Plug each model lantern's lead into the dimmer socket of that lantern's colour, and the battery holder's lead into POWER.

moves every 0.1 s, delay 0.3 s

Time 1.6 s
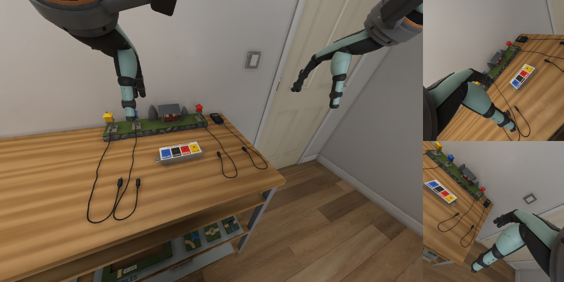C537 R554521325500600500475500597080t513490603i518589604m503590605e613524278 L467525309500600500525500403081t513510603i518411604m503410605e409497253

hold
hold
hold
hold
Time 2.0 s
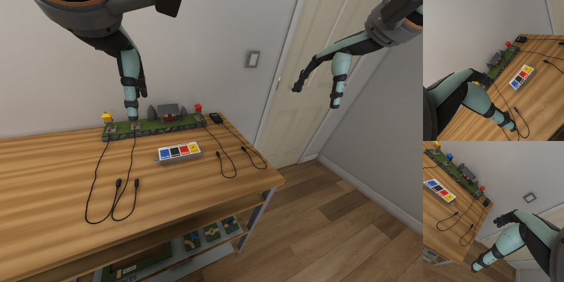C537 R554522325500600500475500597080t513490603i518589604m503590605e611524277 L467525309500600500525500403081t513510603i518411604m503410605e408497252

Ri499500500m500490501
Ri497500500m500463490
Ri496500500m501451469
Ri496500500m502464462
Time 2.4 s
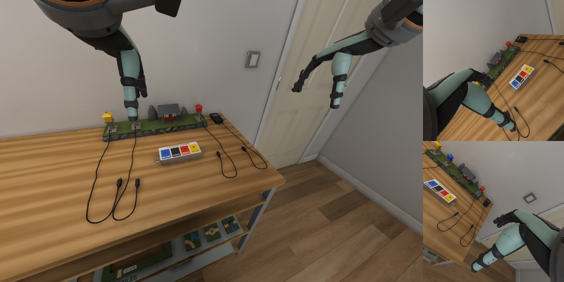C537 R554522325500600500475500597080t513490603i518589604m503589605e612524278 L467525309500600500525500403081t513510603i518411604m503410605e408497252

Rm501484471
Rm501496488
Rm500498494
Rm500500496
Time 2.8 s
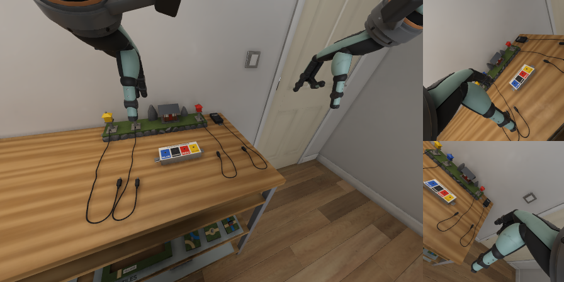C537 R554522325500600500475500597062t513490603i513589604m505539573e612524278 L467525309500600500525500403081t513510603i518411604m503410605e408497252

Rt500505501i500491501m500500497 L496499497
Rt500510501i500485501 L489499495500501500500
Rt500512501i500485501 L480498493
Rt500513500i500487500 L470498490500502500500
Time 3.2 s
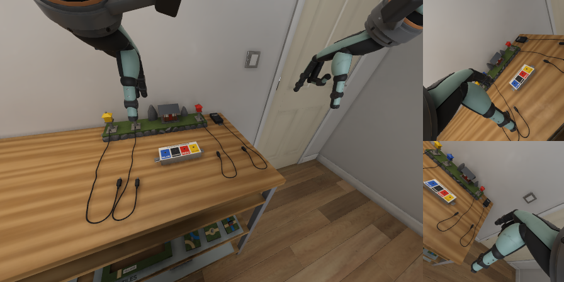C537 R554522325500600500475500597060t513490603i513588604m505537563e612524278 L467525309500600500525500403081t513510603i518411604m503410605e408497252

Rt500512500i500487500 L464498487500503500500
Rt500512500i500488500 L461498487500504500500
Rt500511500i500490500 L461499487500504500500
Rt500510500i500495500 L461499487500503500500
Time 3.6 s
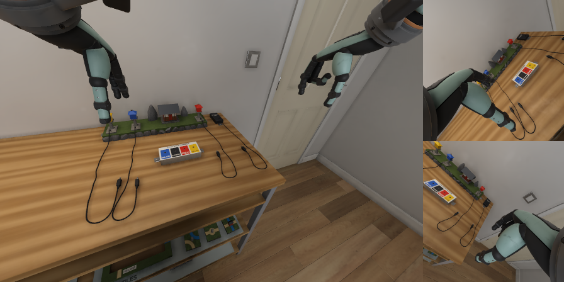C537 R554522325500600500475500597036t513504605i513569605m505537562e612524278 L457525306500600500522500402081t513510603i518411604m503410605e401499248

Rt500509500i500496500 L460498486500503500500
Rt500507499i501489498m500500499 L461498486499504501500
Rt499500500i500499500m501500500 L461499487499504501500
Rt500502500i500498500m500500501 L461499487500503500500
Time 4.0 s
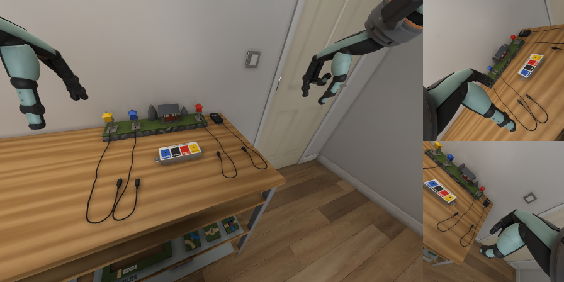C537 R554522325500600500475500597017t513517605i513558605m505537562e612524278 L440525301500600500517500401081t513510603i518411604m503410605e387505239

Rt500501500i499504501m500500501 L462499487500503500500
L463498488500503500500
L469498489500502500500
L478499492
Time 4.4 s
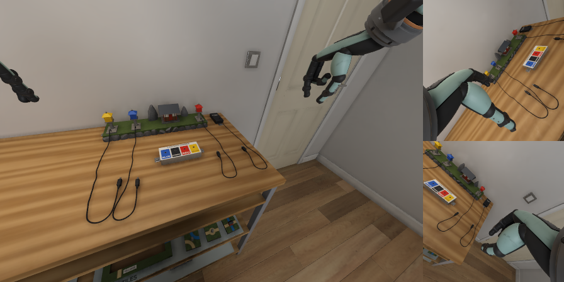C537 R554522325500600500475500597011t513521604i513554605m505537563e612524278 L423525296500600500511500401081t513510603i518411604m503410605e378512227

L488499495
L496498498
hold
hold
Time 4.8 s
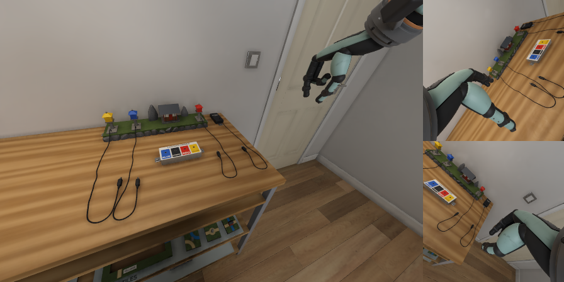C537 R554522325500600500475500597011t513522604i513556606m505537563e612524278 L411525292501600500508500400081t513510603i518411604m503410605e374517218

hold
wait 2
R501497498 L501498498
R501497497 L501497498
hold
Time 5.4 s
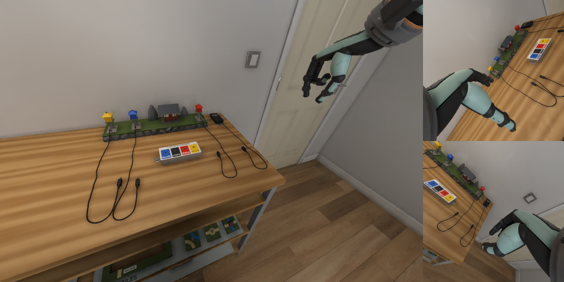C537 R554522325500600500475500597011t513522604i513556606m505537563e612524278 L410525292500600500509500400081t513510603i518411604m503410605e373518217

hold
hold
R499499500
R492503504500497499500
R477510512500492498500e488502517
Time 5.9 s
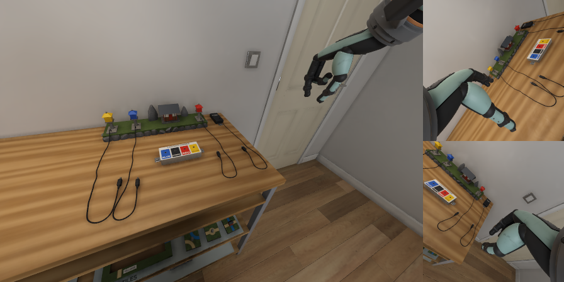C537 R554521325500600500475500597011t513522604i513556606m505537563e612524278 L410524292500600500509500400081t513510603i518411604m503410605e373517217

R459520522501486497500e479504527
R440530528503479495500e469507536
R421541530506472494500e459511542 L499499499
R406550525509466493500e449515544
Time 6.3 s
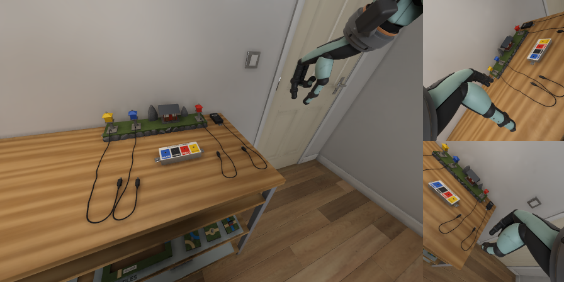C537 R547525329502600500467501595011t513522604i513556606m505537563e609525282 L410524292500600500509500400081t513510603i518411604m503410605e373517217

R396558515514461492500e442520541
R390563501518457492500e434523536
R390563486521454493500e432525528
R397560471523453495500e435525519
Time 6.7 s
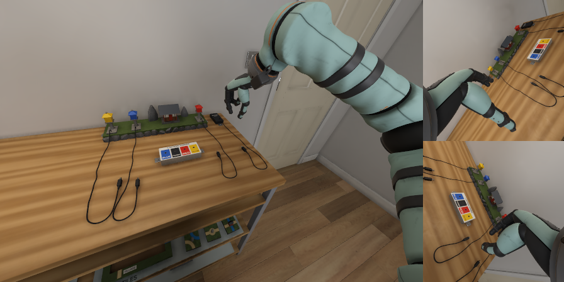C537 R511545342511599512429499571011t513522604i513556606m505537563e592529299 L410524292500600500509500400081t513510603i518411604m503410605e373517217

R410554460522455496500e442524511
R427545455520460498500e450522505
R447533458516469500500e463518501
R468521469510479501500e476513499
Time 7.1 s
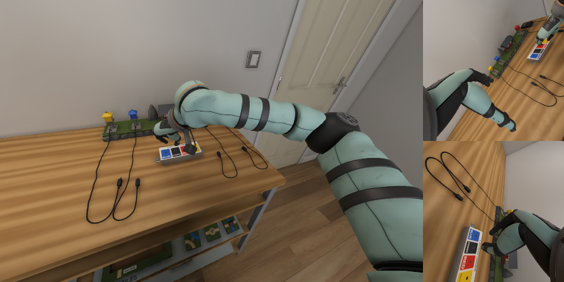C537 R465571336503588547401498510011t513522604i513556606m505537563e564537311 L410524292500600500509500400081t513510603i518411604m503410605e374517217

R486510483505489501500
hold
R501500499
hold
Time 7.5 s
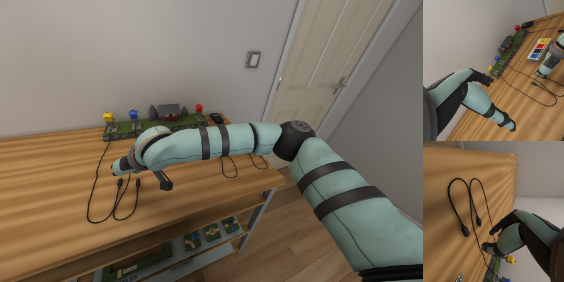C537 R444584322482577561405502470011t513522604i513556606m505537563e547544313 L410524292500600500509500400081t513510603i518411604m503410605e374518217

hold
hold
hold
R502498499
R503498500
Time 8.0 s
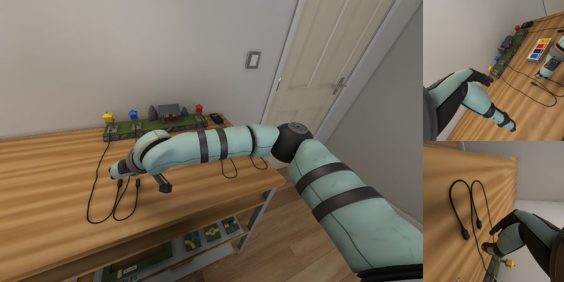C537 R443585322481577561405502469011t513522604i513556606m505537563e546545312 L410524292500600500509500400081t513510603i518411604m503410605e374517217

R502498500
hold
hold
R501505499
R501512499
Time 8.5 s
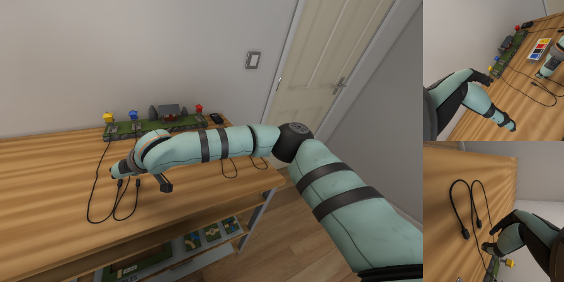C537 R444585322481577561405501469011t513522604i513556606m505537563e546545312 L410524292500600500509500400081t513510603i518411604m503410605e374517217

R502516499
R502517500
R501518500
R501518499
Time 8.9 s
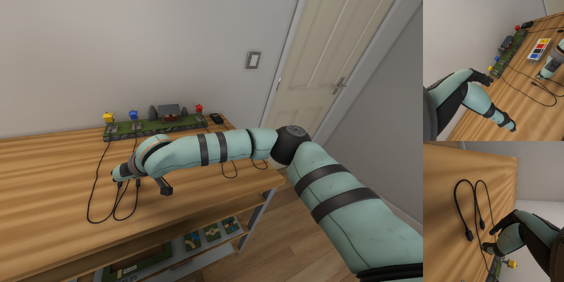C537 R444589322481577561405501469011t513522604i513556606m505537563e546547313 L410524292500600500509500400081t513510603i518411604m503410605e374517217

R501515498
R501512499
R502507499
hold
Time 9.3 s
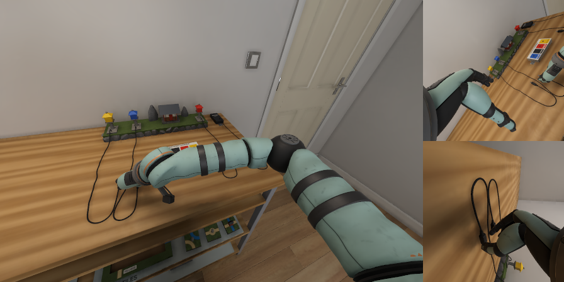C537 R444597322481577561405501469011t513522604i513556606m505537563e546553313 L410524292500600500509500400081t513510603i518411604m503410605e374517217

hold
hold
Rt500505500i501494500
hold
Ri501493499
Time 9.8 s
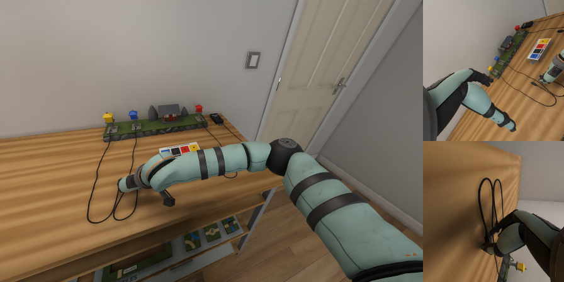C537 R443599322480576562405501469012t513522604i512557606m505537563e546556313 L410525292500600500509500400081t513510603i518411604m503410605e374518217

Rt500504500i501491499
hold
Rt500503500i501491499
Rt500504500i502490499
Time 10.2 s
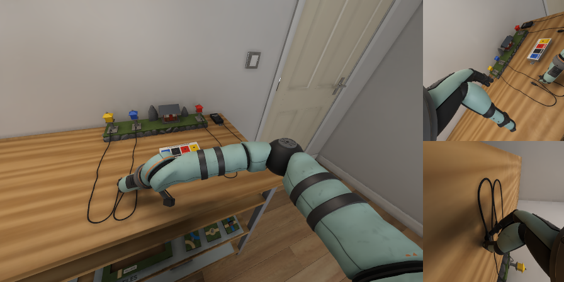C537 R443599322480576561405501469006t513527604i512555606m505537563e546556313 L410525292500600500509500400081t513510603i518411604m503410605e374518217

Ri502489498
Rt500500499i501491498
Rt501508497i503484495m500500498
Rt502517493i504476490m500500497
